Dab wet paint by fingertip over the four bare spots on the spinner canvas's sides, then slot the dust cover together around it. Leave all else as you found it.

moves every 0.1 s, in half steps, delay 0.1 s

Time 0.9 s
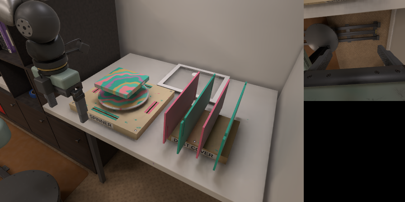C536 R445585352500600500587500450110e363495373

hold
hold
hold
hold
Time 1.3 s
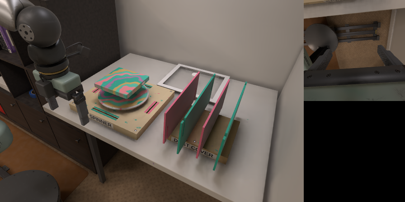C536 R445586352500600500587500450110e362497373

hold
R500502520503506496489
R502502541508514491471
R502500562511520488500
R502500572513524486481
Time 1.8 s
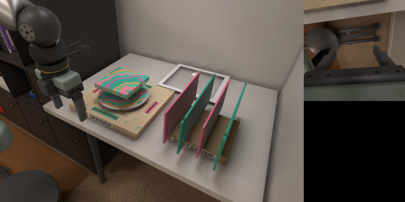C536 R445586358504600504583498444081e359496374

R503498580513526486500
R501500580515526487481
R503500580515526485500
R503500578515526485482
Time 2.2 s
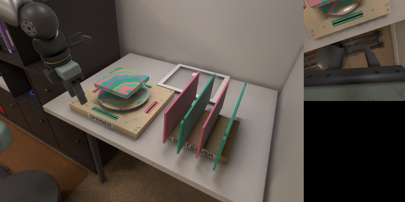C536 R446586375516598512570497429043e352494376

R503500578515526485500
R503498578513526484484
R501498576513526486500
R503498570513524486492
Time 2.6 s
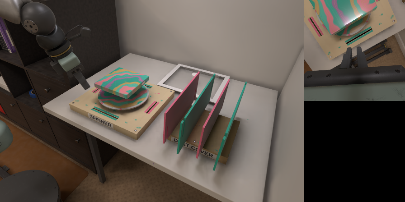C536 R447586393531594517554497416008e346493377

R502500553510518490500
R501500535507512493500
R500500518
hold
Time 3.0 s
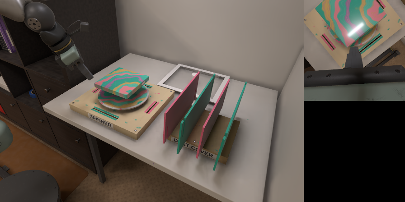C536 R447586403539590519543500410000e344493378

R500500500
hold
R502500498
R508504491500492498500
R516510483503482496500
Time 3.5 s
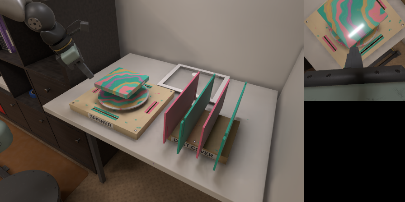C536 R447586403539590519544500410000e344493378

R523514474503472496500
R528514471503466495500
R529516469505464495500
R528518471505464495500
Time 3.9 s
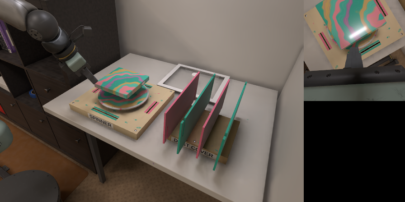C536 R452589397537588530562500422000e353495377

R527520477503466495500
R523526484503472495500
R523540496503496496500
R523552507500522498500
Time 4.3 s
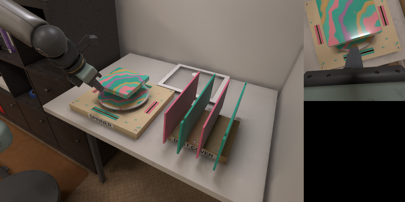C536 R458594393532586540577500437000e363497375

R519556516500532500500
R517554520500530500500
R511544516500522500500
R506532511500514500500
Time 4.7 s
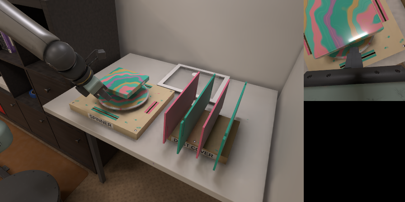C536 R462606396540586533563500422000e369500378

R496520509500510500500
R487512514498512500500
R478504520500520498500
R469504531500528500500
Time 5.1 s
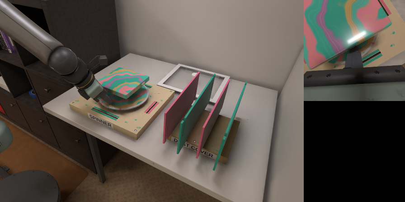C536 R461610399544586528554500416000e367499380

R468504539500532502500
R473504546500532502500
R481504543500530500500
R486504542500528500500
